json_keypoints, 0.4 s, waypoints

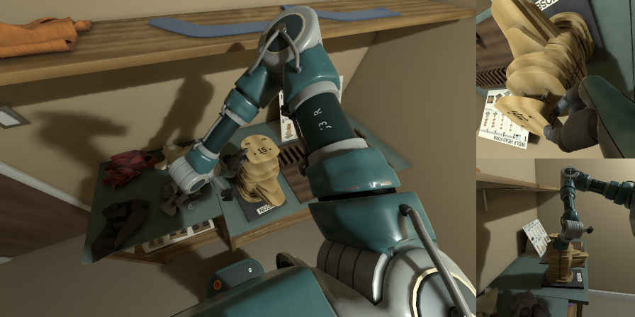R 431 -164 293, 49 -87 2, 1 -2 -100, 3, tips 16 34 124, 16 60 125, 6 45 63, -10 42 56, -22 41 51. Base. Head -20 53. Camera 123 -28 719, 56 -20 -80, -34 -94 0
{"arm": {"points": [371.7, -59.3, 290.0, 430.7, -163.4, 304.4, 431.0, -163.9, 281.4], "thumb": [15.5, 34.3, 124.3], "index": [16.0, 59.9, 125.2], "middle": [6.2, 44.7, 62.9], "ring": [-10.3, 42.0, 56.4], "little": [-21.6, 41.0, 51.3]}, "base": [0.0, 0.0, 0.000], "head": [-0.351, 0.930]}

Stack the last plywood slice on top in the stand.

{"arm": {"points": [371.7, -56.4, 281.0, 431.8, -160.0, 293.6, 431.9, -160.5, 273.6], "thumb": [17.3, 52.5, 117.8], "index": [18.9, 41.6, 118.2], "middle": [6.1, 44.8, 62.8], "ring": [-10.1, 41.8, 56.6], "little": [-21.0, 40.5, 51.8]}, "base": [0.0, -0.1, 0.000], "head": [-0.350, 0.929]}
